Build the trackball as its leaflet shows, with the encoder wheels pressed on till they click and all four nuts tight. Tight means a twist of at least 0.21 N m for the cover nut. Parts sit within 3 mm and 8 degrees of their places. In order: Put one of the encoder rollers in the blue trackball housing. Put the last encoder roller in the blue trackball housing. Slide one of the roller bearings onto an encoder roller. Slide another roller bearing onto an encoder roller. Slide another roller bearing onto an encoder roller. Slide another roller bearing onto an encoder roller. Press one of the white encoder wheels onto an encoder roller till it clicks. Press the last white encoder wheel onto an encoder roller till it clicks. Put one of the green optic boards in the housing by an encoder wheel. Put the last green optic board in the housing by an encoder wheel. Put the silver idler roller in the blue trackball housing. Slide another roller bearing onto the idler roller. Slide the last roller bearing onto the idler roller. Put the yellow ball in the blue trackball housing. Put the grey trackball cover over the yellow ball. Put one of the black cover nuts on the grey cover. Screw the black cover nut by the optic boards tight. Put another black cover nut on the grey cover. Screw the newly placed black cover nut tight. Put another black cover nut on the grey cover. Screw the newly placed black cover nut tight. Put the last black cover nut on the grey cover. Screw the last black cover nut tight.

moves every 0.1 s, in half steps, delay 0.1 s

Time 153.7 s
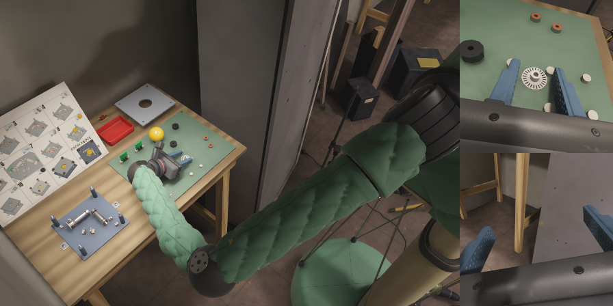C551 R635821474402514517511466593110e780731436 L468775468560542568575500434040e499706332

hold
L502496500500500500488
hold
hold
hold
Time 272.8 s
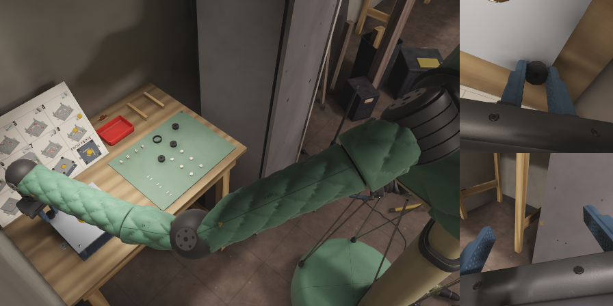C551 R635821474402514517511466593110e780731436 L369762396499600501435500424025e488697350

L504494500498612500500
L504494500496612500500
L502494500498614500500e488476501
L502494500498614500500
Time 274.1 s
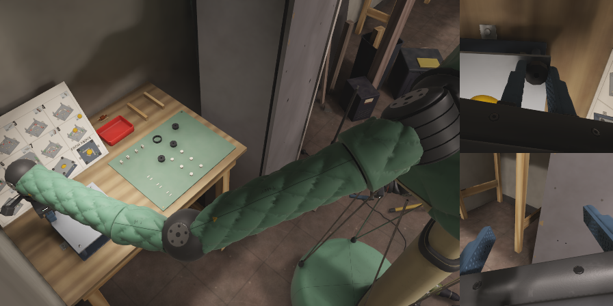C551 R635821474402514517511466593110e780731437 L369762396499600500437499578025e485690347

hold
hold
L504496498500474502500
L504496498500430502500
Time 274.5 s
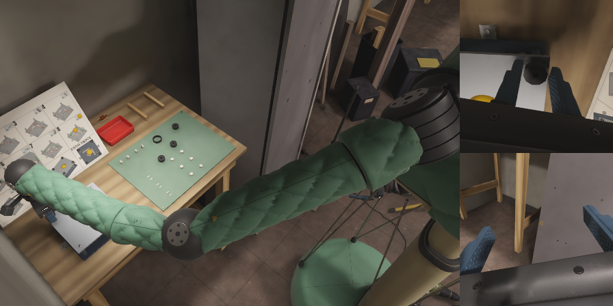C551 R635821474402514517511466593110e780731436 L369762396499600500437500578033e485690347

L504496500500400500500
L504496500500390500500
L504496502500388500500
L504494500502386500500
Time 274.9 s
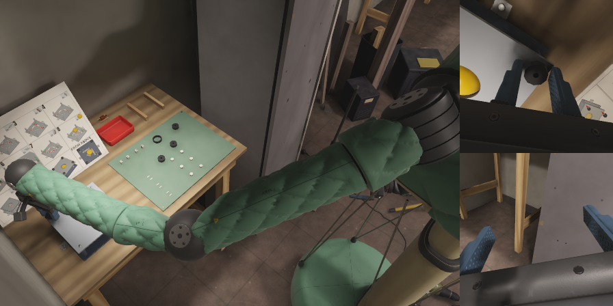C551 R635821474402514517511466593110e780731436 L369762396499600500401499515033e486693348

L502494500502388502500
L504496500500388502500
L504498500500386500500e499510522
L504496500500388500500
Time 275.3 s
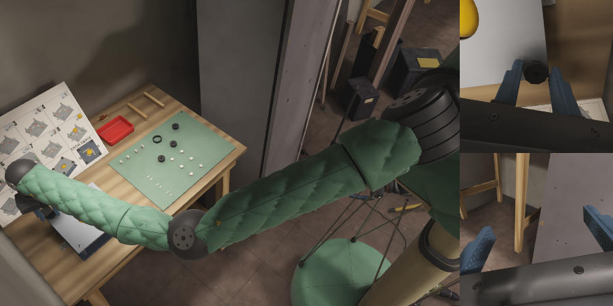C551 R635821474402514517511466593110e780731436 L369762396499600500417499444033e487696350

L502494500502388500500
L504496500502386500500
L504494500500386500500
L504494500500388502500
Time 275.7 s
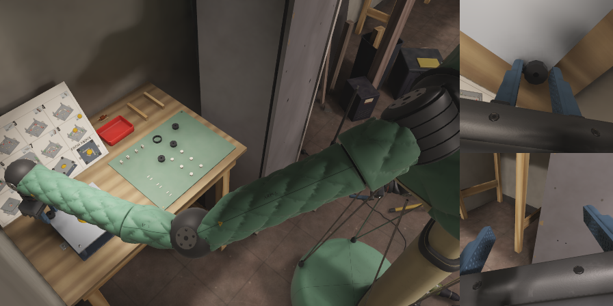C551 R635821474402514517511466593110e780731436 L369762396499600500485500401033e488699352

L502496500500388502500
L504496500500388500500
L504496500502388500500
L504496502502388502500e503512524
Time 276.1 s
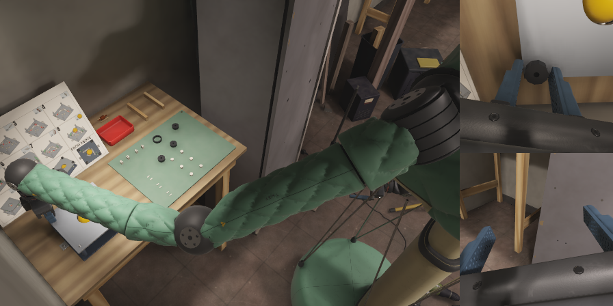C551 R635821474402514517511466593110e780731436 L369761396500600500571500429033e490704358

L504496500500386502500
L504494500500386500500
L504496500500390500500
L502494500500386502500
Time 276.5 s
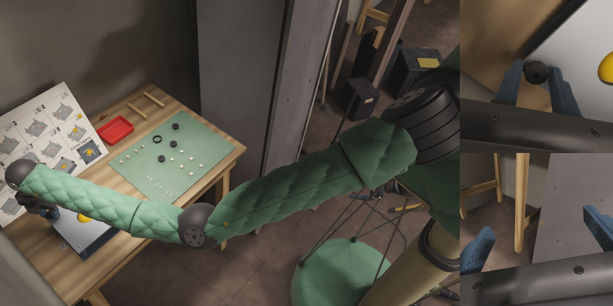C551 R635821474402514517511466593110e780731436 L369762396499600500600501494033e491707361

L504496502500412502500
L504496500500456500500
hold
hold
